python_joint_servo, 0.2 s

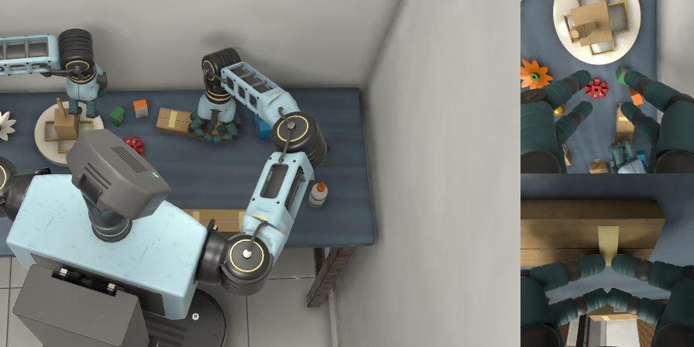R joints 87 11 -117 68 -66 80 -48, 438 -66 809, -38 -5 -92, 14 -99 0, 4, tips 19 -9 109, 19 11 109, -19 7 108, -19 -7 108. L joints 93 62 -93 127 -89 89 73, 379 201 951, 0 0 -100, 99 13 0, 31, tips 19 24 131, 19 -23 131, -19 -24 131, -19 23 131. Torso joints 684. Base. Camera -336 -277 2667, 36 4 -93, 29 -96 7
right.servo_j([1.516, 0.195, -2.036, 1.184, -1.144, 1.391, -0.835])
right.gripper.move(0.004)
right.move_thumb(0.019, -0.009, 0.109)
right.move_index(0.019, 0.011, 0.109)
right.move_middle(-0.019, 0.007, 0.108)
right.move_ring(-0.019, -0.007, 0.108)
left.servo_j([1.616, 1.081, -1.618, 2.221, -1.561, 1.550, 1.272])
left.gripper.move(0.031)
left.move_thumb(0.019, 0.024, 0.131)
left.move_index(0.019, -0.023, 0.131)
left.move_middle(-0.019, -0.024, 0.131)
left.move_ring(-0.019, 0.023, 0.131)
torso.move(0.684)
base.move(0.000, 0.000, 0.000)

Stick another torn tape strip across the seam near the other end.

right.servo_j([1.506, 0.189, -2.038, 1.166, -1.144, 1.391, -0.845])
right.gripper.move(0.005)
right.move_thumb(0.019, -0.010, 0.109)
right.move_index(0.019, 0.012, 0.109)
right.move_middle(-0.019, 0.008, 0.108)
right.move_ring(-0.019, -0.008, 0.108)
left.servo_j([1.616, 1.078, -1.618, 2.215, -1.560, 1.550, 1.269])
left.move_index(0.019, -0.024, 0.131)
